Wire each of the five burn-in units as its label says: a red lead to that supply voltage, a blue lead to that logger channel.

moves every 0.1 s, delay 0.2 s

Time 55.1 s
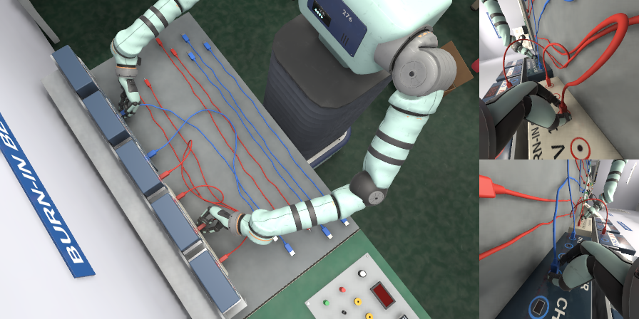C576 R414763357440565453562500422005t515529603i513556606m506538553e478721443 L478763266432558456554500416006t516472604i513445606m506462553e588723287

R514500508496504505500 L501498501t498502500m500500505
R510500505i500499500 Lm500500504
Rt499497501m500499504 Li500501500m500501503
Rt498496501m500500505 Lm500501503
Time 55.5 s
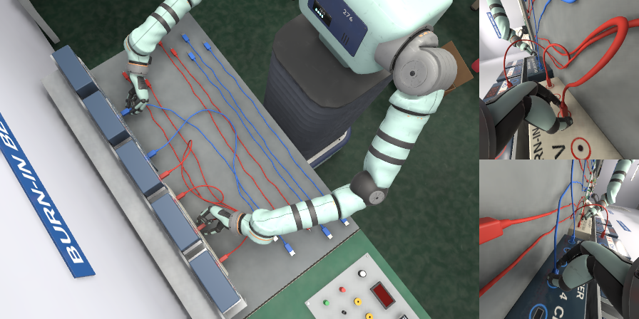C576 R420763360433558453558500418006t515528603i513556605m506538553e484726451 L478763267432558456554500416013t514477604i513442605m506462558e588723287

Rt498496501i500500501m500500505
Rt498497501m500500503
hold
Rm499500502
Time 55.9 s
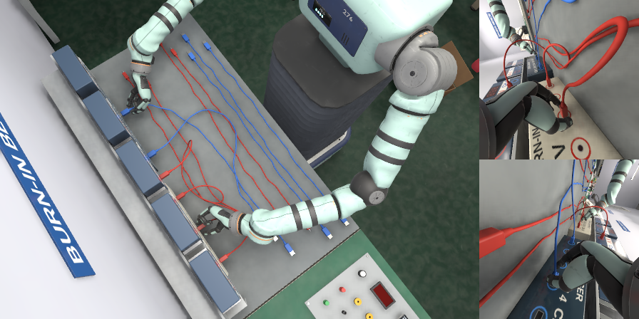C576 R421764360433558453557500418008t514525604i513555605m506538557e484727452 L478763267432558456554500416012t513478604i513443605m506463562e588723287

R502498500 L501498501
hold
Rm500500502
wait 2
R502498501t500506500i500494500m500499502
R502497501
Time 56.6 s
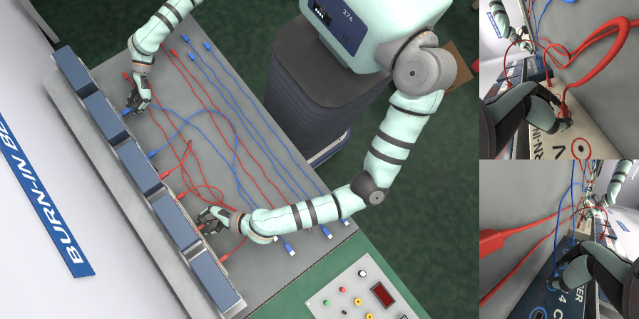C576 R421764360433558453557500418010t513523605i513555606m505537561e484727452 L478763267432558456554500416012t513478604i513443605m506463562e588723287

Rt500506500i501494500
Rt500502499i500497499
R500499500t500506498i501493498m500500499
R499498499t500502500i500498500m500501500
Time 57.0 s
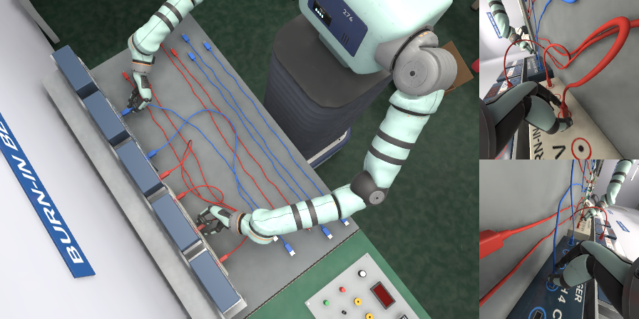C576 R421763360433558453557500418001t513529605i513549606m505536562e484727452 L478763267432558456554500416012t513478604i513443605m506463562e588723287

R498498499t500504499i501496499
R496498498t501510497i502490496m500500498
R495498498t501516493i503483492 L501498501
R493498497t501517493m500500497
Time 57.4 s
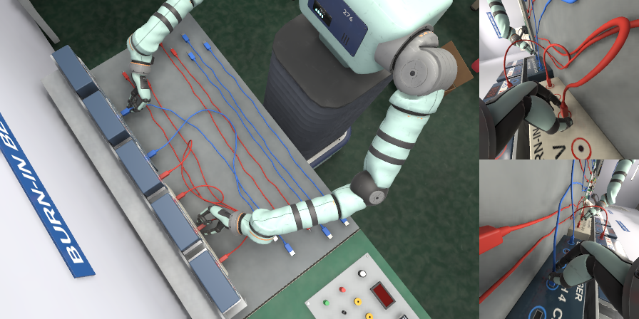C576 R420763360433558453558500418000t513531604i514547605m505537562e484727452 L478763267432558456554500416012t513478604i513443605m506463562e588723287

R491498495i502484493m500500497
R489499494
R488499494m500500497
R490499496
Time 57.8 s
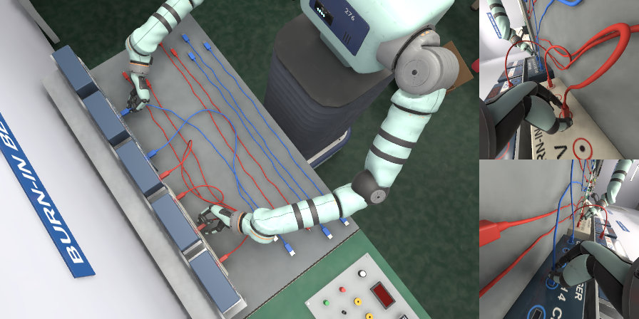C576 R419763359434558453558500418000t515533604i515547605m505537559e483726450 L479762267432558456554500416012t513478604i513443605m506463562e588723287

hold
Rt500515494m500500498
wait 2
R495499499t500513495i502486494m500500499 L500500500
R500499503t499504498i500496498m500500502 L501500501
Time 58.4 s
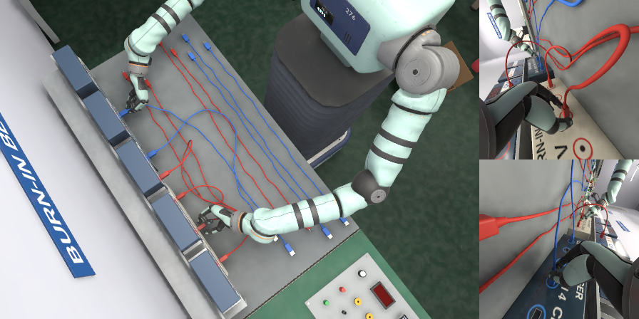C576 R419763359434558453558500419000t515532604i515546605m505537555e483726448 L479762267431558456554500416012t513478604i513443605m506463562e587723288

R501499503t498493500i499506500m500500505 L501500501
R502499503t498489501i498510500 L503498502
R503498503t499488501i498511500 L504497503
R505497503t499493501i498508501m500500502 L505497503
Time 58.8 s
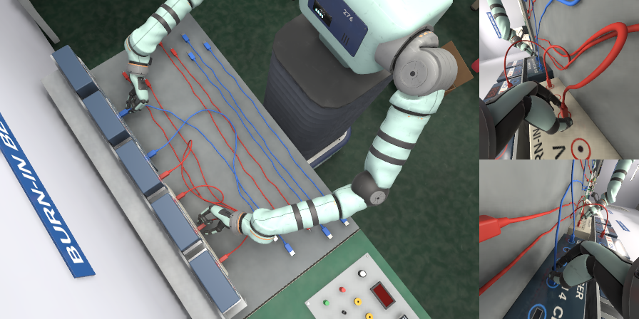C576 R419763359434558453558500418000t514532603i515548605m505537557e483726450 L478763267432558456554500416012t513478604i513443605m506463562e588724287

R511492508503498499500t500498500i499502500m500500502 L511492508500501498500
R519486514507495498500 L520487513500503496500
R527480522514494496500m500500502 L529483515501502491500
R533479528520496494500t500499500i500500501 L536483514502498487500i500501500
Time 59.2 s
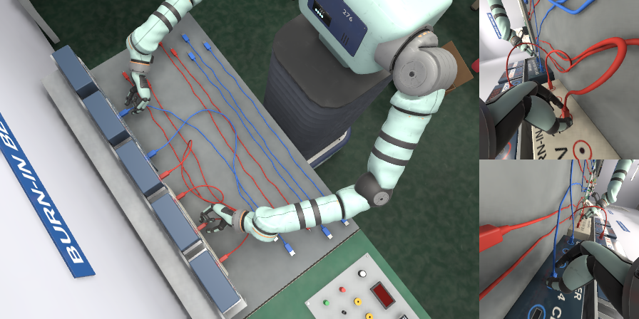C576 R421762361434559453558501419013t513521604i513558605m505537561e484726453 L481762269432559456554499416012t513478604i513443605m506463562e592723286

R533484531519505495500i500501500 L537486510503492487500t500494499i501507499m500500499
R532489531514514497500 L535490506503486489500t499500500i500501500m499500500
R530493529510519498500 L532494504503482491500t500491498i501509498m500500499
R528496528507521498500 L531496502502480494500t500502501i499497501m500500501e520506505
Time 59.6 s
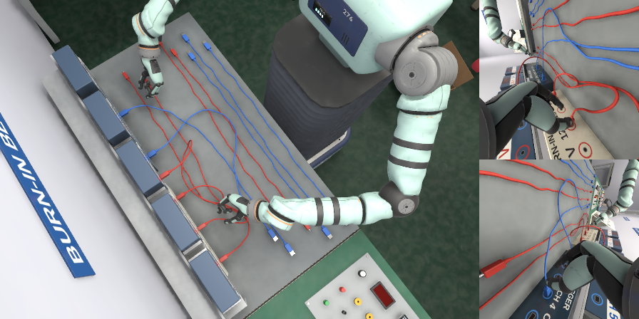C576 R434755373439573468560517422013t513521604i513558606m505537562e480715467 L495756274444570455556492418011t513477604i513445605m506463562e604716279

R527497528505524499500 L530497502502478496500e520512509
R526497527503525501500 L530497502502477497500e519514511
R526499527501527502500i500499500 L530499502501475498500
R526500527500529503500e528525507 L530500501500473500500
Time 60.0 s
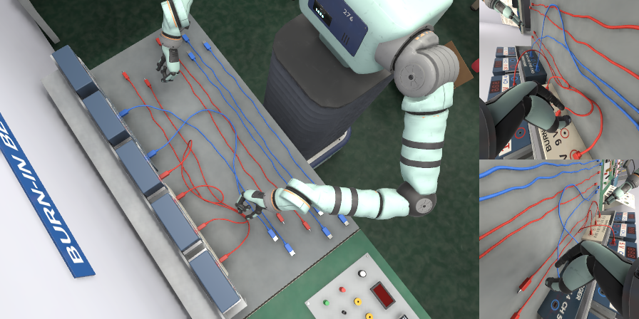C576 R446754386435576497534525409014t513521604i513558605m505537562e484713478 L510755275466576445577489437008t513475604i513446605m506463563e614717280

R525502527499531504500e533532502 L529501501499471502500
R524503527498533505500 L528502502498470502500m500500499
R522505524497532507500 L525505502497470502500
R519508520497531509500 L521508501494471503500
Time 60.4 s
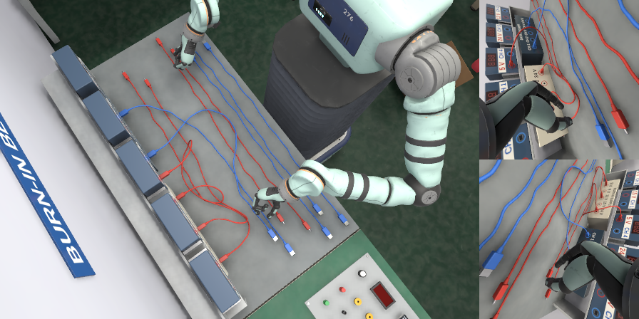C576 R456754397436574521498526403013t513521604i513557605m505537562e496723482 L522755275487577437594488467011t513477605i513444606m506463563e621726288

R515516515496529511500 L515515502492473503500
R510521510496526512500 L509520502490475502500
R506521504497522513500 L504520502488478502500
R503518500497519514500 L499517503488481501500
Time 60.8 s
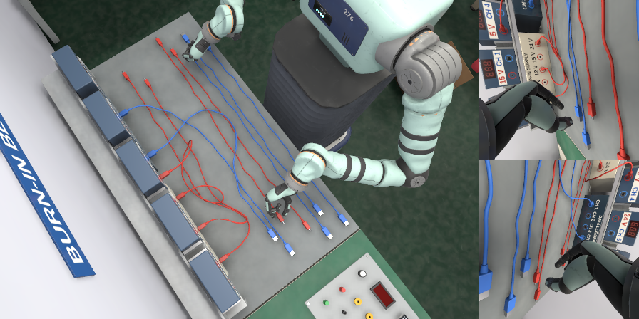C576 R465758408445569548447515417013t513521604i513557605m505537562e514737478 L534759275515572432599493515011t513477605i513444606m506463562e621738303

R501510500498512509500 L498510502492488500500
L499503502497496500500
R501499500500500501500
hold
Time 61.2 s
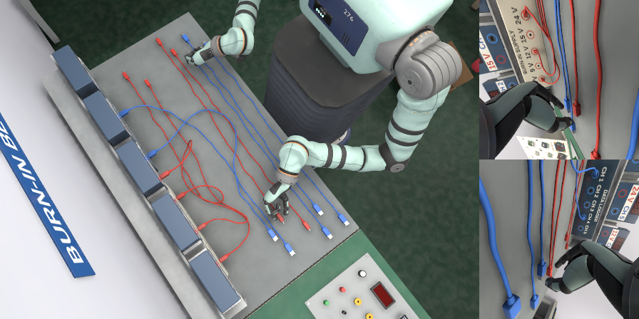C576 R467766410449562560425501434013t513521604i513557605m505537562e523744471 L535766275533562429591500542011t513477605i513444606m506463562e614745314

hold
hold
hold
L500499500
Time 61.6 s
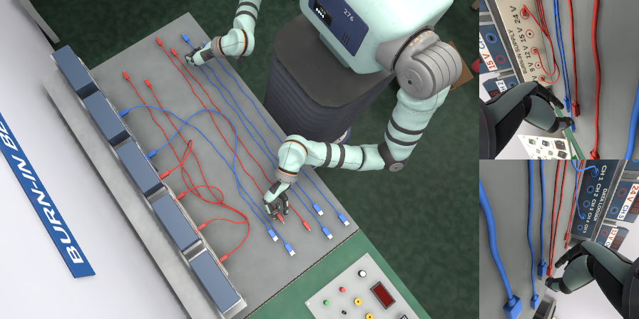C576 R467766410448561560424500434013t513521604i513557605m505537562e523744471 L535766275534562429590500543011t513477605i513444606m506463562e614745315

R501499500
hold
hold
R500503501 L500502500500499500500
R500507501 L500506500500498500500
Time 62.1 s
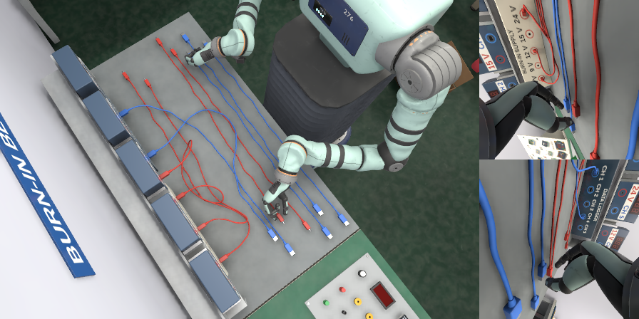C576 R467766410448561560425500434013t513521604i513557605m505537562e523744470 L535766275534562429590500543011t513477605i513444606m506463562e614745314

R501508501e496498502 L500508501500498500500
R501508501t500502500i500499500 L501508501t500497500i500504500
R500506501t500504500i500496500 L501506501t500495500i501506500
R501504500t500504500 L501504500t500495500i501507500
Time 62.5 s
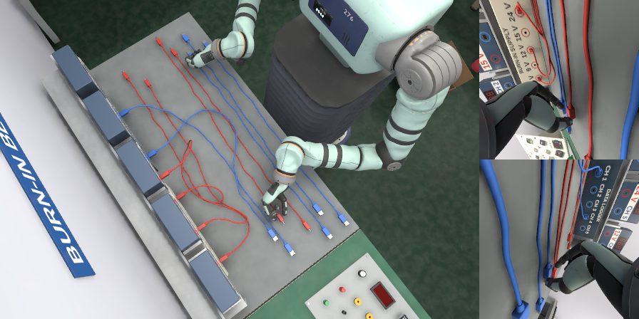C576 R467769410448561560425500434013t513521604i513557605m505537562e523743471 L534769275535561430589500545011t513477605i513444606m506463562e613746315

R501502500t500504500i500496500 L501502500t500495500i501507500
Rt500504500i500496500 L501501500t499495500i500507500
Ri500496500 Lt500498499i500504498
Rt500504500i500496500 Lt501494498i501508497m500500499
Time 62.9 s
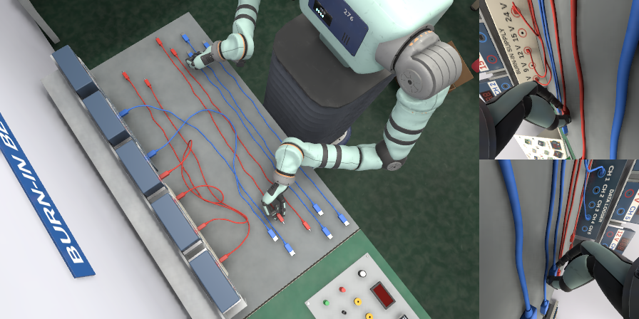C576 R467772410448561560425500434007t513525604i513553605m505537562e522743471 L534771275535562430589500545003t513473605i513450606m506463562e613746315

Rt500501499i500498499 Lt502490496i502511495m500500497
Rt500505498i501495498m500500498 Lt502489496
Rt501509497i502491497m500500497 Lt501488497i502512496m500500497
Rt501510497 Lm500500497
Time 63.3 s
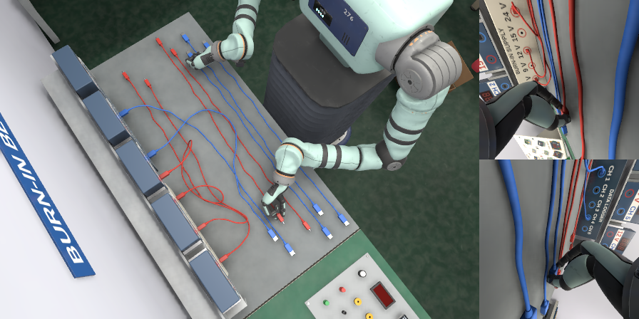C576 R467772410448561560425500434005t513526604i513551605m505537562e522743471 L534772275536562430589500545002t513472604i513452606m506463560e613746315

Rm500500497
Ri501491497m500500497 L501498501m500500497
hold
Rm500500497
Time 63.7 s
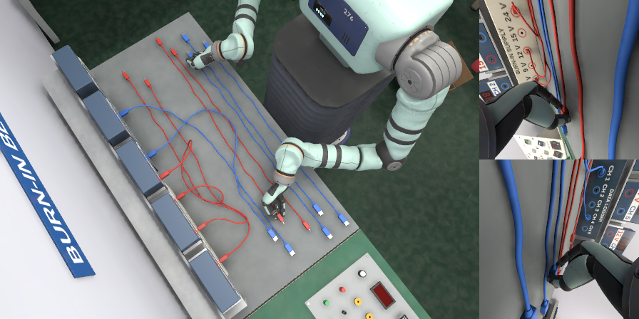C576 R467772410448561560425500434003t513527604i514550605m505537559e522743471 L535772275535562430589500545002t512471605i513452606m506463557e613746315

Lt502489496m500500498
hold
R501491501500498496500i501492497m500500498 L501491500502501500500
R501478501500495490500 L501479500507504498500t501490497i502511496m500499498e500497493
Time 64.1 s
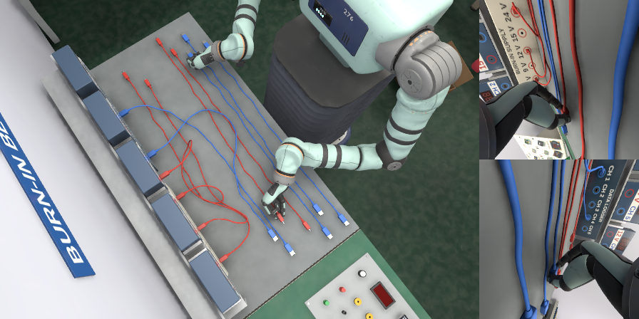C576 R467772410448561560425500434003t513527604i513550605m505537556e522743471 L535771275535562430589500545002t513472605i513452606m506463555e614746316

R499471495501488487500t501508498m500500498 L497473501510510497500i502510496
R495472485502480487500i501493498m500501498 L490473503509517497500
R492477477502475489500e465486502 L484478505508523497500t501490497
R491484472502472490500 L480485506507527497500
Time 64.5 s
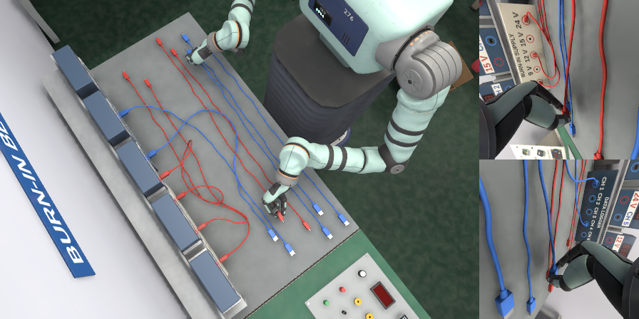C576 R467764409451567555432510428004t513527604i513550605m506537554e520742472 L534765276532567433592494538002t513472605i514452606m506462553e614744313

R490489470502470492500 L478490506506528497500
R490492469502470494500 L477492507505528497500
R490494468502471496500 L477494507504527498500
R489496467501472497500 L476495506503527499500
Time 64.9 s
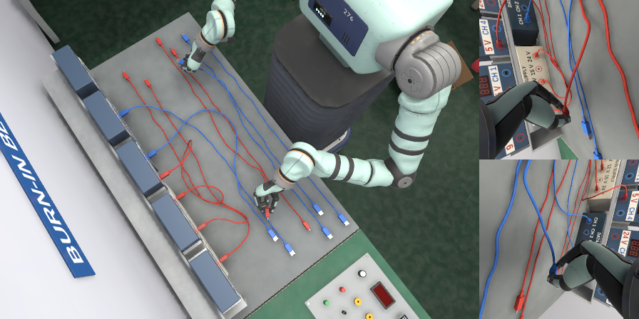C576 R462757395441574533474521406004t513528604i513551605m506538553e504735473 L523758278506573432599486494002t513472604i514452606m506462553e614738301

R488497466500473498500 L475497507502527499500
R487498464499473499500 L473498507502526500500
R485499462498474499500 L471500508502526501500
R485501459496474500500 L469502508501526502500
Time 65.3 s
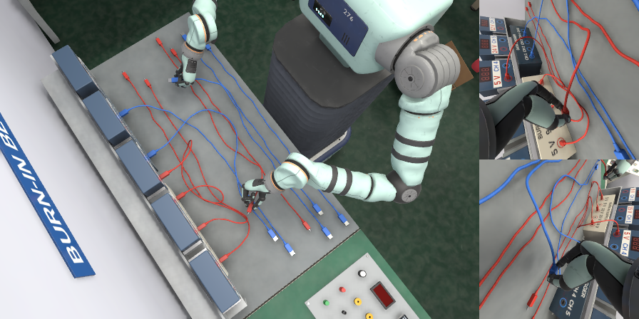C576 R457756381436576512511524404004t513528604i513551605m506538553e489725469 L513756281484575436590484459002t512472604i514452606m506462553e611729289

R484503456495475500500e482491471 L468503507501525503500
R482505455494476500500e484493466 L466504507501523505500
R481507456490481501500e490498467 L465505504501519508500t503491497i501509497
R480509461484488502500e500507471 L464507500501514512500
